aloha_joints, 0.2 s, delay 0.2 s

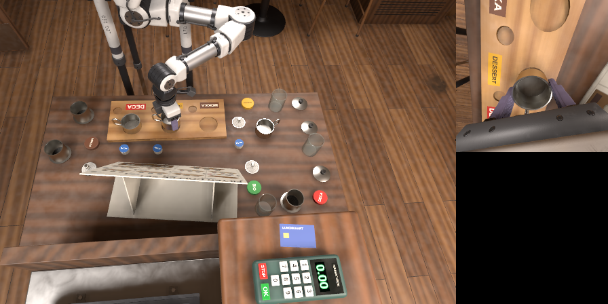R joints -85 89 87 136 -91 -93 13, 561 97 58, 1 0 -100, 90 44 1, 66. Torso joints 636. Base. Camera 1150 193 973, -44 10 -89, 8 99 7
[-1.481, 1.548, 1.511, 2.382, -1.588, -1.625, 0.219, 0.60, 0.636, 0.000, 0.000, 0.000]

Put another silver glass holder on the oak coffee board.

[-1.474, 1.529, 1.551, 2.383, -1.546, -1.611, 0.218, 0.56, 0.636, 0.000, 0.000, 0.000]
